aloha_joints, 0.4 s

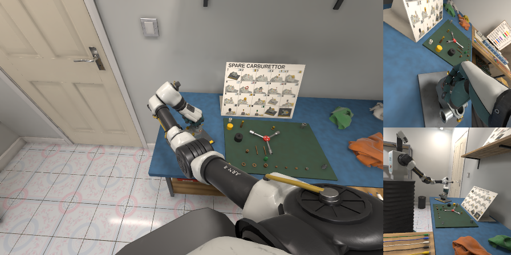R joints 48 -6 45 -36 -112 120, 540 -277 99, 0 0 -100, -54 -84 0, 0, tips 17 36 106, 19 57 108, 6 43 70, -10 40 62, -21 39 55. Torso joints 395. Base. Head -26 49. Camera 70 -37 694, 58 -28 -76, -43 -90 0
[0.831, -0.098, 0.780, -0.622, -1.956, 2.090, 0.00, 0.017, 0.036, 0.106, 0.019, 0.057, 0.108, 0.006, 0.043, 0.070, -0.010, 0.040, 0.062, -0.021, 0.039, 0.055, 0.395, 0.000, 0.000, 0.000, -0.448, 0.851]

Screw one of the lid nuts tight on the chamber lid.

[0.532, -0.112, 1.292, -0.722, -1.628, 1.250, 0.01, 0.017, 0.036, 0.106, 0.019, 0.057, 0.108, 0.006, 0.043, 0.072, -0.010, 0.040, 0.064, -0.021, 0.039, 0.058, 0.395, 0.000, 0.000, 0.000, -0.446, 0.851]
